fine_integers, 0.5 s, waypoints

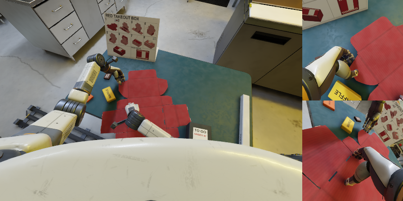R 374 124 765, 1 0 -100, 93 36 1, 88, tips 11 -7 123, 21 98 125, 3 96 124, -12 99 122, -28 99 105. L 616 209 798, -44 -33 -84, -90 16 41, 33, tips 15 -24 124, 21 -73 126, 3 -70 125, -12 -71 122, -27 -72 109. Base. Head 0 62. Camera 114 0 1456, 47 0 -88, 0 -100 0
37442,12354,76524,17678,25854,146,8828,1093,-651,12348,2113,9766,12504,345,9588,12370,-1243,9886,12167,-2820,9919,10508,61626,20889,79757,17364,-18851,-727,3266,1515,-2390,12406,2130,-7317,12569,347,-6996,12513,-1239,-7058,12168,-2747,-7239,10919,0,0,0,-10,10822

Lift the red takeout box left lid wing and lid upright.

37156,12010,75291,17769,25851,44,8517,1505,-234,12489,2110,9699,12595,424,9747,12581,-1244,9868,12169,-2814,10007,10499,60702,20528,79593,16840,-15739,1751,1550,1528,-2390,12408,2142,-5102,11947,345,-6995,12510,-1242,-7053,12171,-2741,-7225,10918,7,2,-2,-9,10818
